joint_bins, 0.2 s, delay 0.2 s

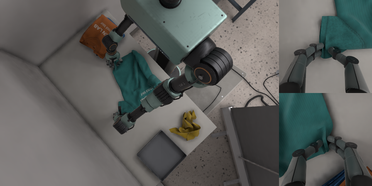R joints -31 -4 97 12 -56 27, 260 -173 20, 19 22 -96, 81 -58 2, 13, tips 0 -16 145, 12 13 147, -12 16 147. L joints 16 -7 51 9 -73 -38, 450 105 19, -11 -25 -96, -80 60 -6, 14, tips 0 16 145, 12 -12 147, -12 -18 146. Torso joints 941. Base. Camera 362 179 1322, -7 -7 -99, -74 67 0

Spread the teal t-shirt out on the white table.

127 127 129 127 128 128 1 128 130 128 128 126 128 128 126 128 127 129 129 129 128 127 3 128 126 128 128 131 128 128 129 128 128 128 128 128
